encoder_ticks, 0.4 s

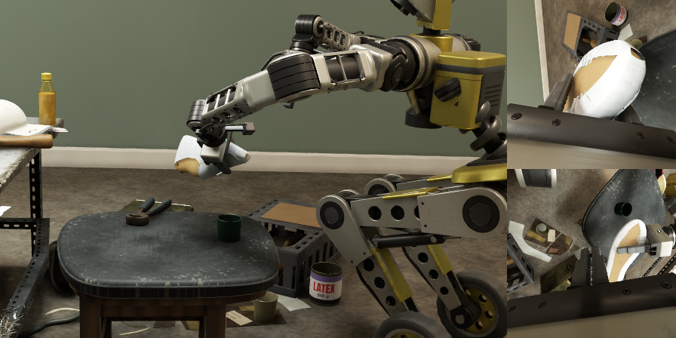R joints 87 1 -75 96 -90 79 -100, 331 160 643, -7 43 -90, -23 87 43, 4. L joints 13 90 -38 101 145 -52 0, 381 327 516, 25 -75 -61, -24 56 -79, 56. Torso joints 16. Camera -723 1635 932, 60 -76 -25, -78 -63 5
3032,2060,1193,3144,1026,2950,911,4,2196,3075,1620,3202,3699,1460,2047,56,16

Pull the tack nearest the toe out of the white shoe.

3032,2060,1193,3144,1026,2950,912,0,2201,3133,1620,3074,3667,1386,1931,47,17
